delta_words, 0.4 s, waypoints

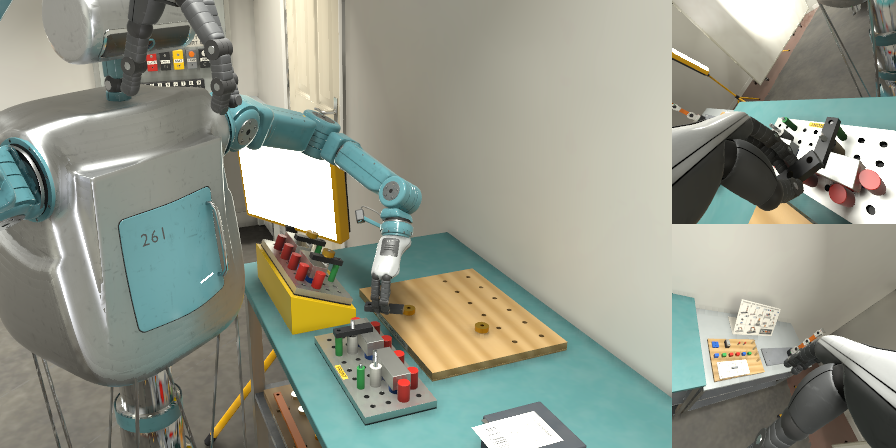R -141 107 597, 0 100 0, 84 0 -54, 96, tips 15 -12 123, 21 106 124, 4 106 125. L 85 651 1205, 0 100 1, 23 -1 97, 14, tips 15 -30 124, 24 -59 126, 6 -60 125. Base. Camera 767, -1 37 93, 100 2 0

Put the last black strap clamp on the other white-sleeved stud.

R right 0 L left 20 up 14 near 112 tipnear 1 ccw 26 close 14t502475491i498512495m500511495 B500500500
